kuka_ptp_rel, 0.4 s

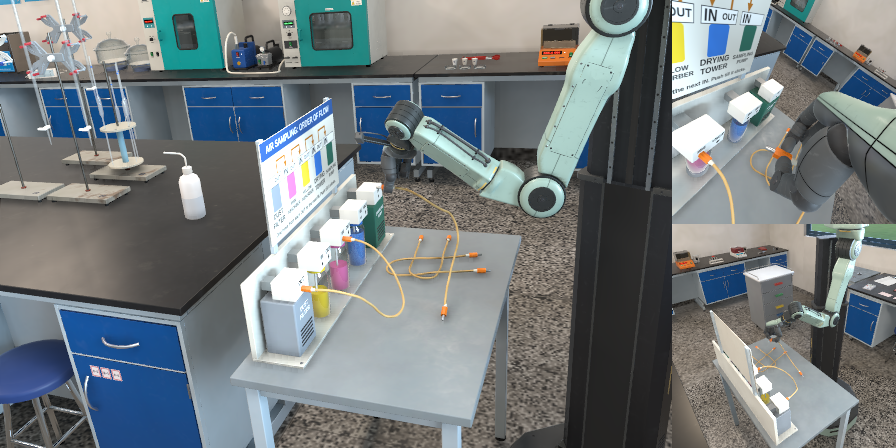R joints 57 12 114 -41 -107 69, 239 -480 312, 6 -17 -98, -79 -61 6, 0, tips 23 42 128, 25 68 131, 8 54 75, -13 51 68. Torso joints 832. Base. Camera 1372 593 895, -61 -69 -39, -72 69 -9

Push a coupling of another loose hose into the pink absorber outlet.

PTP_REL {A1 8.73, A2 2.44, A3 -14.77, A4 15.96, A5 6.40, A6 10.72}
